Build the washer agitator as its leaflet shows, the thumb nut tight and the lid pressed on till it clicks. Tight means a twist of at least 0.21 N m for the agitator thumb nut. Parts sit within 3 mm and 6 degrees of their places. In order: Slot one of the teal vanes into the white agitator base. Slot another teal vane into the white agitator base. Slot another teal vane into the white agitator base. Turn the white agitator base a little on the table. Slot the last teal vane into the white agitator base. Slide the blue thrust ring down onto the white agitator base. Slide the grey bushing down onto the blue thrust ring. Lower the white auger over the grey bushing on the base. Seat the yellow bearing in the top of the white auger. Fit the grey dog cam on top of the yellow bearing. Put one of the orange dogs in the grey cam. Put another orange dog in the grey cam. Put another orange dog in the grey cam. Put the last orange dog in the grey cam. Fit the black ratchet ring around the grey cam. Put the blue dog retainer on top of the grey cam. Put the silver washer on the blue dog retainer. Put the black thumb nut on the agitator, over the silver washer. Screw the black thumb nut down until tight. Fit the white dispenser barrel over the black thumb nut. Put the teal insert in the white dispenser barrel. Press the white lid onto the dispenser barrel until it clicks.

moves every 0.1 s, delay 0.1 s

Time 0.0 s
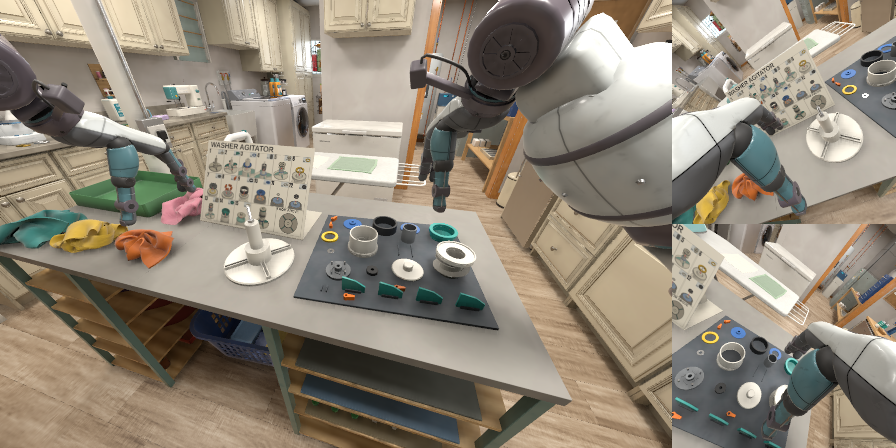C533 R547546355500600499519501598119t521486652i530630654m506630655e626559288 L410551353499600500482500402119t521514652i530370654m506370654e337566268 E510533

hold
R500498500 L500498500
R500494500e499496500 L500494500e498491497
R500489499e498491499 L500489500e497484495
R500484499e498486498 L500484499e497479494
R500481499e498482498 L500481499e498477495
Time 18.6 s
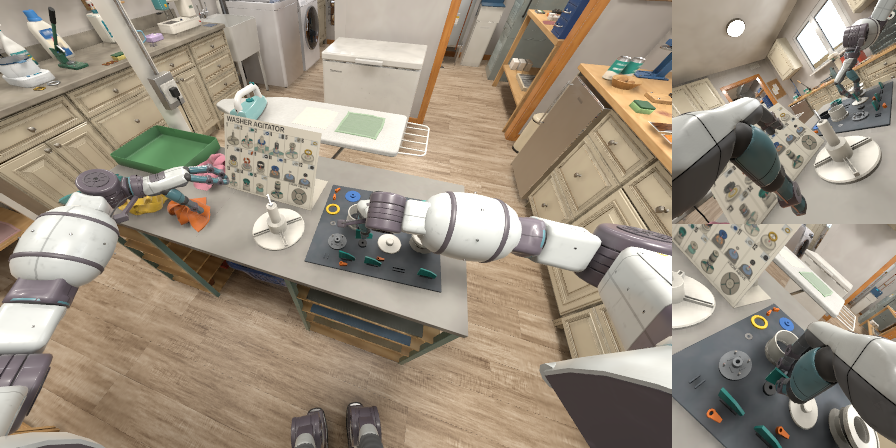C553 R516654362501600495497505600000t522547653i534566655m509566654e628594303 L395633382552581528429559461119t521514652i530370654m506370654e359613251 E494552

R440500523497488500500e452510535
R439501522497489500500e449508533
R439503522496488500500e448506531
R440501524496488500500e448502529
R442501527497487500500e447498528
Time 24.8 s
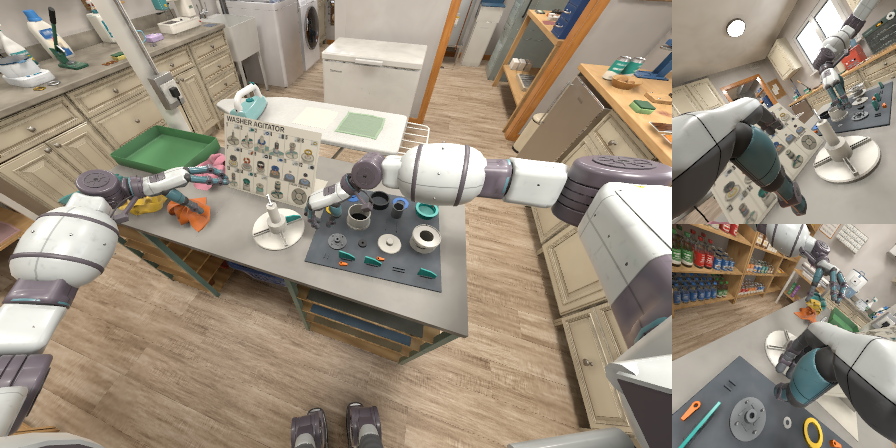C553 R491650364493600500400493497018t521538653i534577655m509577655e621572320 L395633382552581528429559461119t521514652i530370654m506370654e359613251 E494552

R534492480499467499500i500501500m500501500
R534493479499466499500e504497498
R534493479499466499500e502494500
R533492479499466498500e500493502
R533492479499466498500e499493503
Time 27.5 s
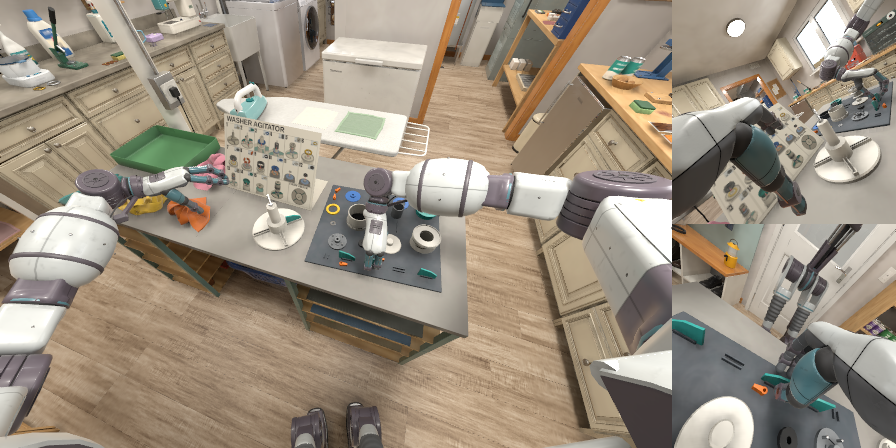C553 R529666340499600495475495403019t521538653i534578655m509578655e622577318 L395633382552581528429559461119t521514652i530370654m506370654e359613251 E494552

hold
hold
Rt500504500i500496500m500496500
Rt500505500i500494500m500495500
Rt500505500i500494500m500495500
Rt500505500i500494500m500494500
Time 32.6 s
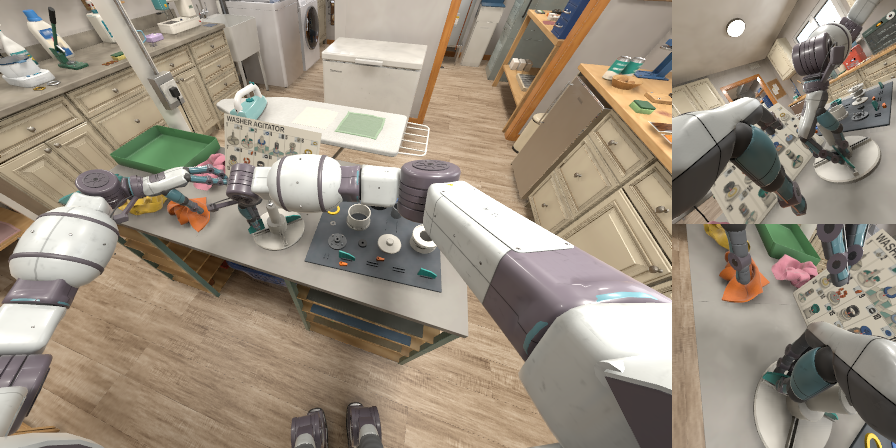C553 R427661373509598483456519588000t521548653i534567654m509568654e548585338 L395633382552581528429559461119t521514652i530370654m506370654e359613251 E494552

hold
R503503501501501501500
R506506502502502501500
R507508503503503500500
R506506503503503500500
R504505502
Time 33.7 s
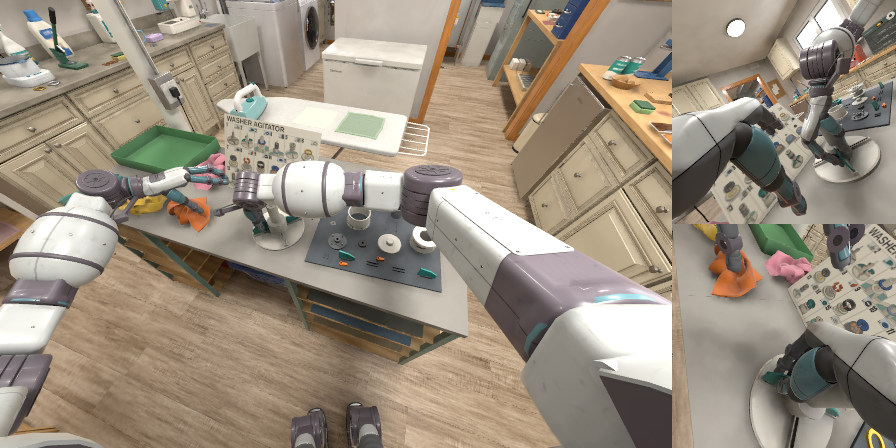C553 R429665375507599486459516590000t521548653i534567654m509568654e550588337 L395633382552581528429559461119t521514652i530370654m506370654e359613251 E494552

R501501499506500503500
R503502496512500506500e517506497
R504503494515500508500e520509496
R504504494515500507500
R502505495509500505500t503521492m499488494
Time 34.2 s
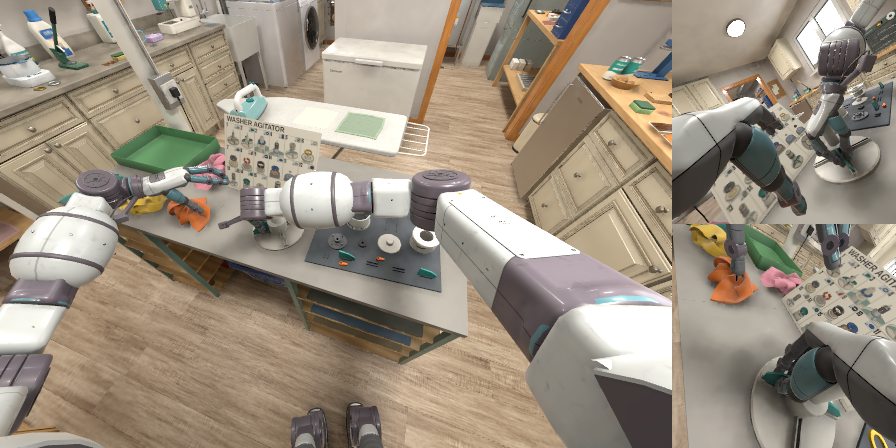C553 R430666374498600505459494591000t521548653i534567655m509568655e557592336 L395633382552581528429559461119t521514652i530370654m506370654e359613251 E494552

R501506498
hold
hold
hold
hold
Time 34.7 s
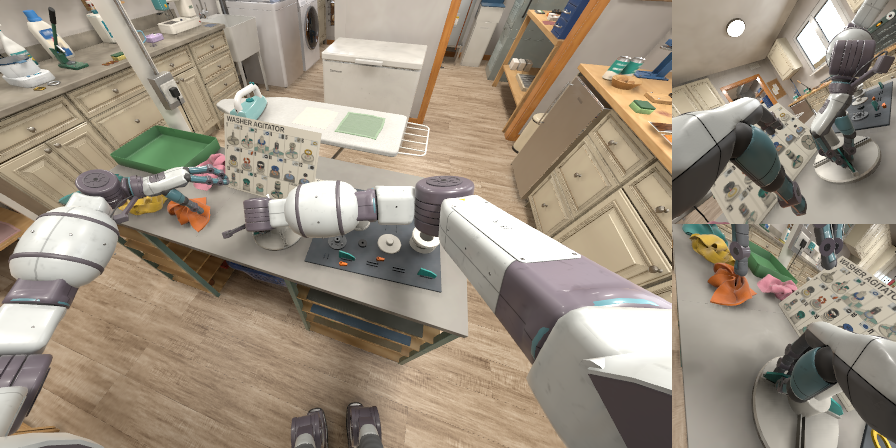C553 R430667373496600508459491591000t521548653i534567654m509568654e558593335 L395633382552581528429559461119t521514652i530370654m506370654e359613251 E494552

hold
Rt502511497i498494498m499494497
R500501500t500501500i500499500m500499500
Rt500499500i500501500m500501500
hold
Rt500500499i500501500m500501500
Rt500500499i500501500m500501500
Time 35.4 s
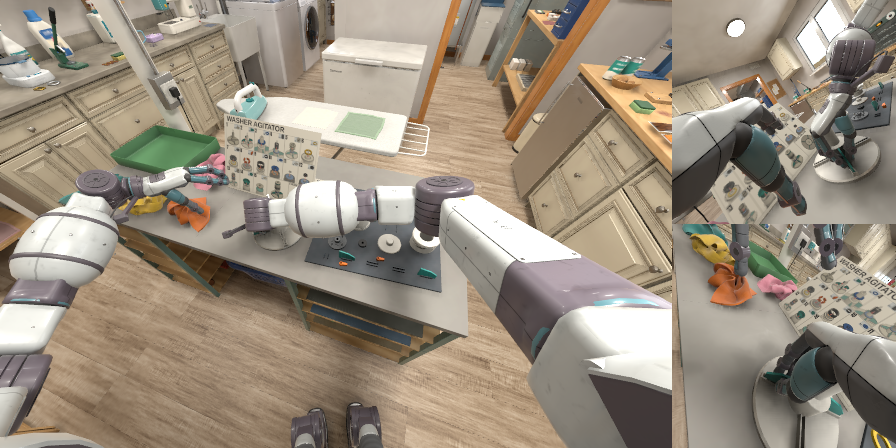C553 R430667373496600508459491591003t521545653i534568655m509569655e558593335 L395633382552581528429559461119t521514652i530370654m506370654e359613251 E494552

Rt500496500i500506500m500506500
R500499500t500492500i500509499m500509499
R500496500i499507500m500506500
R500491500t500497500
R499481500
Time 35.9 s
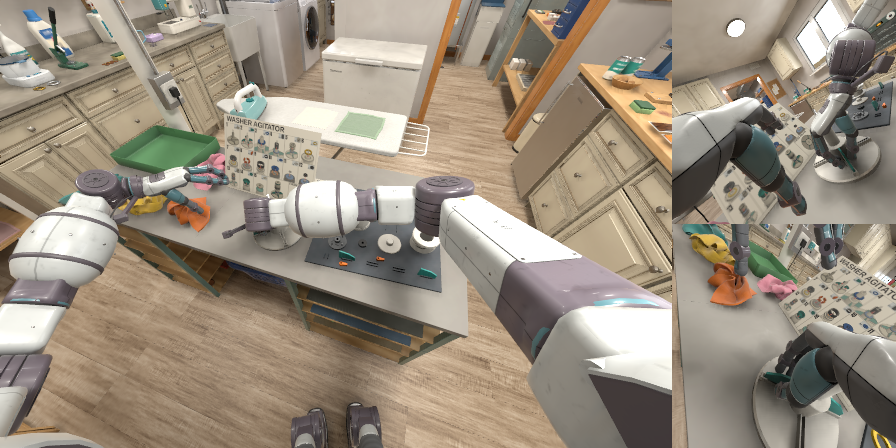C553 R430666373496600508459491591018t521538653i534577654m509577654e558593335 L395633382552581528429559461119t521514652i530370654m506370654e359613251 E494552

R499470500t500501501e502484507
R500458500e503477510
R501449499e504473511
R505444498500498499500e509471511
R510443497500495499500e515469510
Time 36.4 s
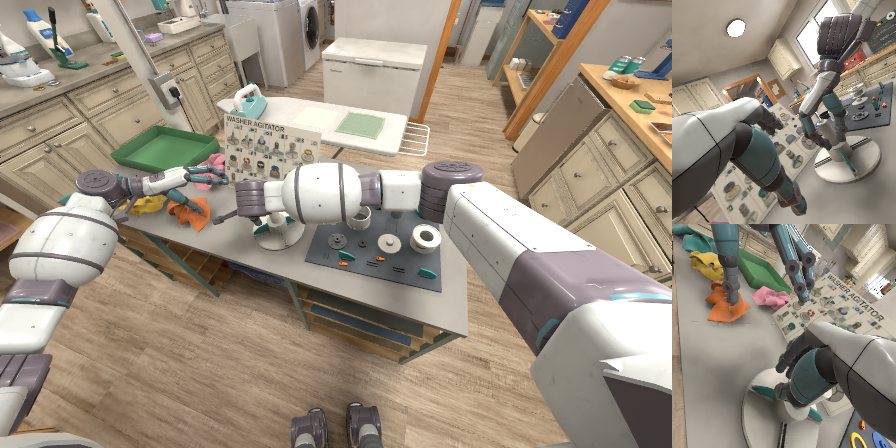C553 R430646373496600508459491591017t521539654i533577655m509577655e561581340 L395633382552581528429559461119t521514652i530370654m506370654e359613251 E494552

R521450494500490500500e531470507
R534459490499485500500e547471502
R548474486499479499500e564476494
R558487483499475499500e574479486
R563500481498472500500e579481479
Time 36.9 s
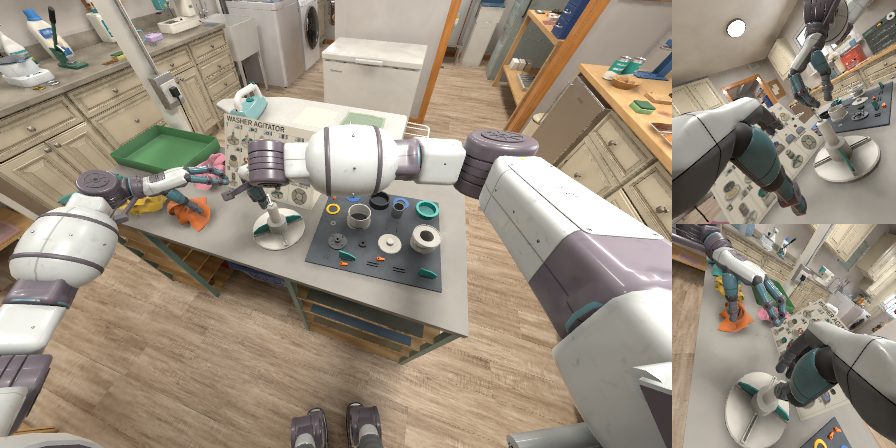C553 R447625368495600508436490577017t521539654i533577655m509577655e588568339 L395633382552581529429559461119t521514652i530370654m506370654e359613251 E494552

R564505481498470500500e577479474
R563507482498470499500e569476472
R560506483498471499500e559474471
R556507485498473500500e548471474
R551505487498475500500e539473477
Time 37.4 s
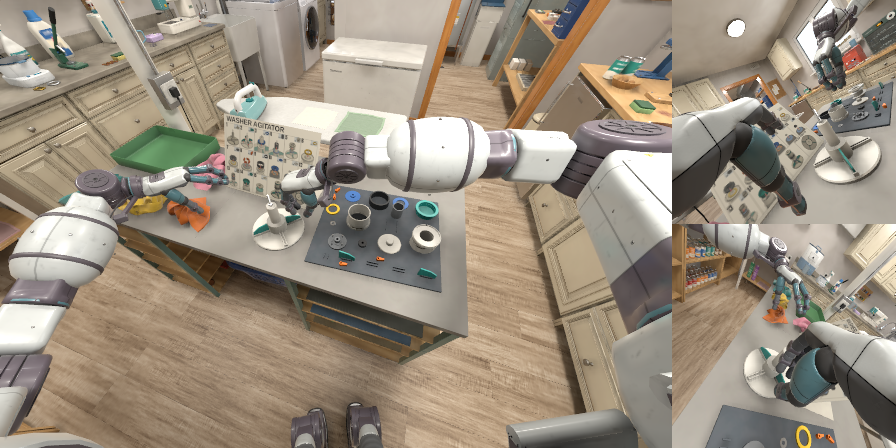C553 R479627358493600504406492534017t521539654i533577655m509577655e621555325 L395633382552581528429559461119t521514652i530370654m506370654e359613251 E494552

R549505488498476499500t500499500i500501500
R548504489498476499500
R549504489498476499500e528510474
R552504488498474499500e526518473
R559505486499470499500e524515473
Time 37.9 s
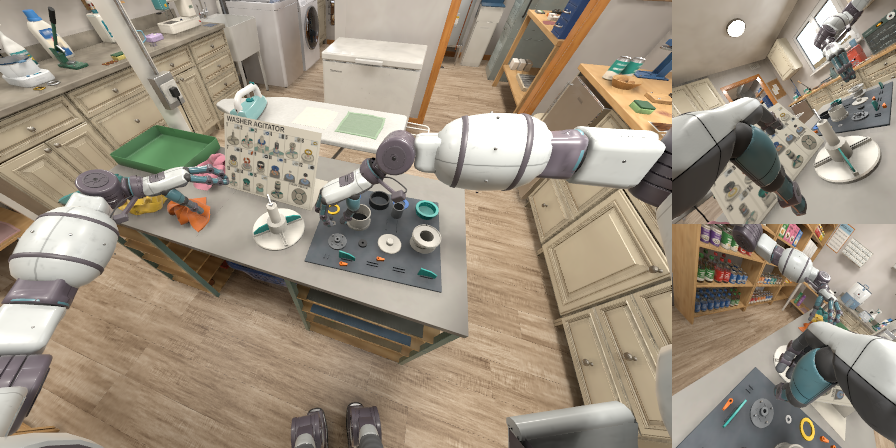C553 R504629351493600501401493491019t521538654i533578655m509577655e637555311 L395633382552581528429559461119t521514652i530370654m506370654e359613251 E494552

R564507485499467499500e521507476
R565508483499466498500e517501480
R564511481499466498500m500501500e514500483
R563512481499466498500e512499485
R563514480499467497500e511498486
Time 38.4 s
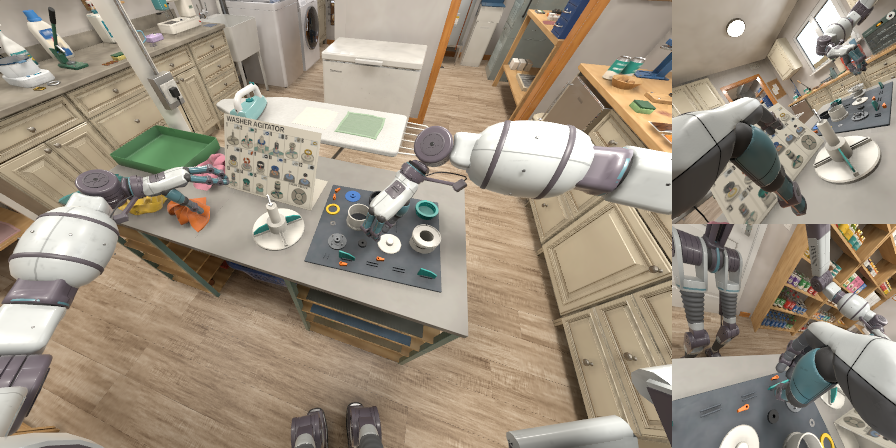C553 R537632342493600498422494437019t521538654i533578655m509577655e647556299 L395633382552581528429559461119t521514652i530370654m506370654e359613251 E494552

R563515479499467497500e511498486
R559518480499469498500e510499486
R552523482499473498500e508501488
R541525486499479497500
R527528490499486497500
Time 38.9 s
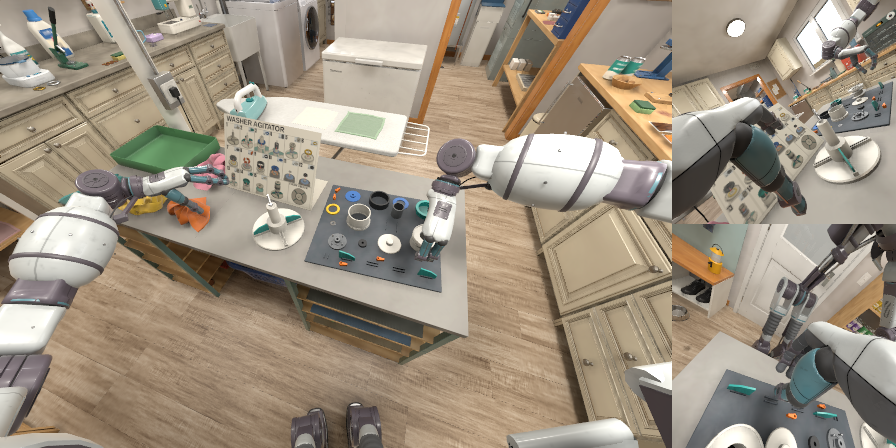C553 R567641332496600496466495406019t521538654i533578655m509578655e653556291 L395632382552581529429559461119t521514652i530370654m506370654e359613251 E494552

R515525495500492498500
R506518498
R501509500500499499500
R500504500
hold
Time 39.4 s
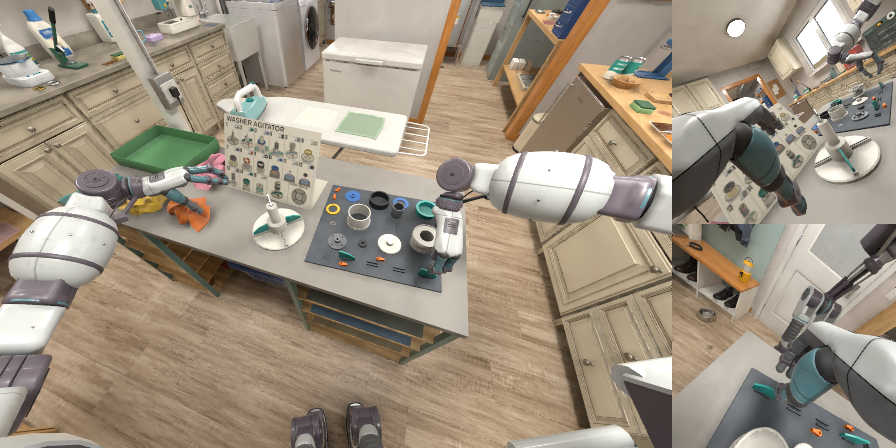C553 R573650330498600495475495403019t521538654i533578655m509578655e652559291 L395633382552581528429559461119t521514652i530370654m506370654e359613251 E494552

hold
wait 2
R500505500
R499512499
R499521499
R500526500
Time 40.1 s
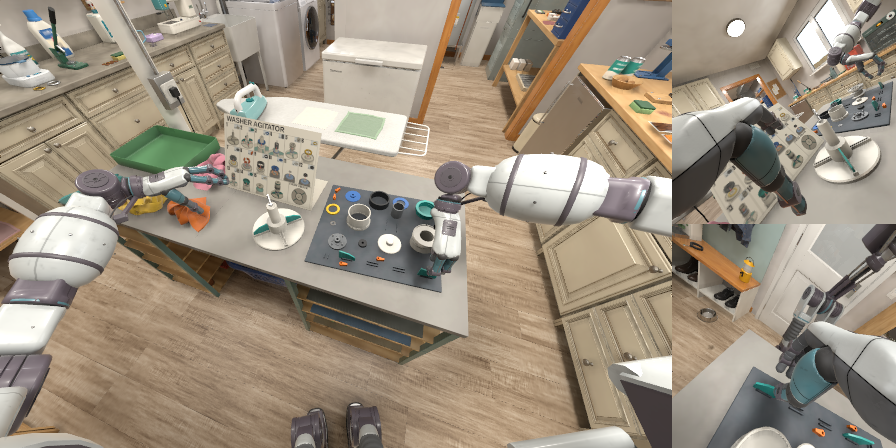C553 R572654330499600495475495403019t521538654i533578655m509578655e652561292 L395633382552581528429559461119t521514652i530370654m506370654e359613251 E494552

R500526500e494507506
R500523500
R500516500
R500511499
R500505500
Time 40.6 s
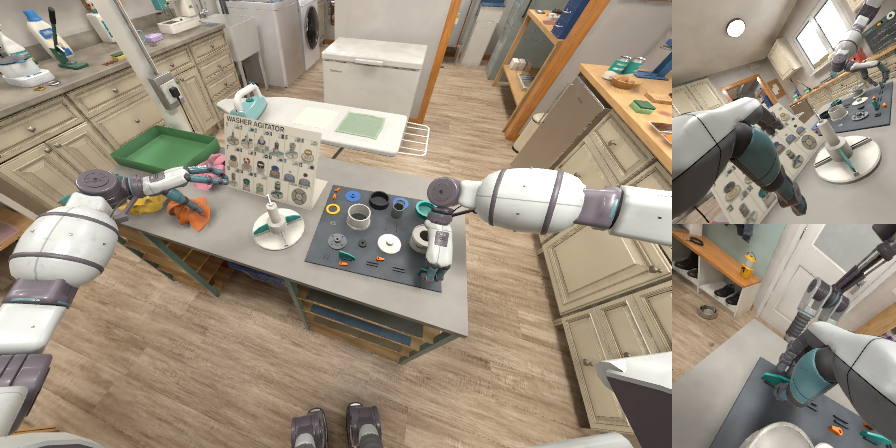C553 R572666329499600495475495403019t521538654i533578655m509578655e649564294 L395633382552581528429559461119t521514652i530370654m506370654e359613251 E494552

hold
hold
Rt500503500i500498500m500498500
Rt500506500i500495500m500494500
Rt500506500i500495500
Rt500506500i500494500m500494500
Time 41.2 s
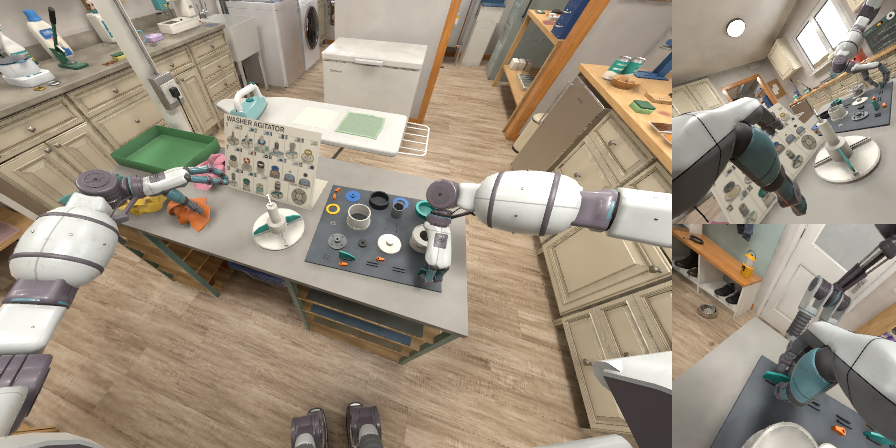C553 R572666330499600495475495403012t521542654i533575655m509574655e649565294 L395633382552581528429559461119t521514652i530370654m506370654e359613251 E494552

Rt500505500i500494500m500494500
Rt500505500i500494500m500494500
Rt500506500i500494500m500494500
Rt501506498i500497499m500497498
Rt502515494i499494497m499494496
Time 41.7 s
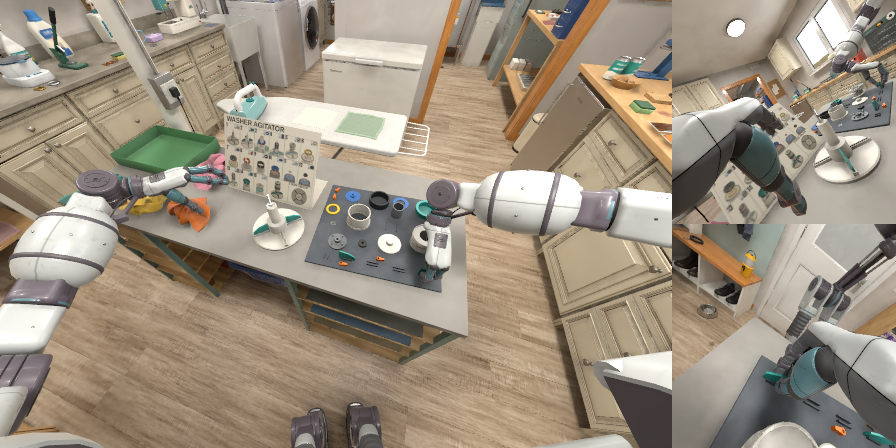C553 R572666330499600495475495403001t521546655i534568656m509568656e649564294 L395633382552581528429559461119t521514652i530370654m506370654e359613251 E494552

Rt503523490i497491495m498491494
Rt503524490i497489495m498489494
R500499500
R500496500i498488495
R499492500
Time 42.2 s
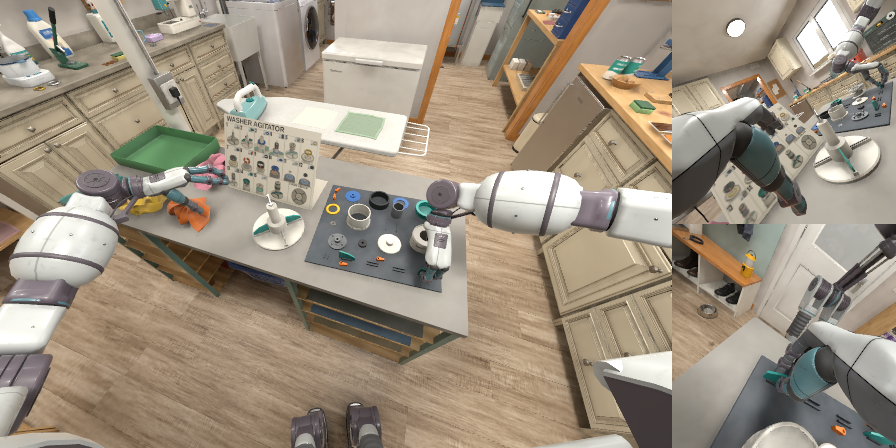C553 R572666330499600495475495403000t521549653i533568655m508568654e649564294 L395633382552581528429559461119t521514652i530370654m506370654e359613251 E494552

R494486502500501500500
R486481504500503500500
R472480507501505500500
R459482511502508499500e487499519
R446486514503510499500e479502526
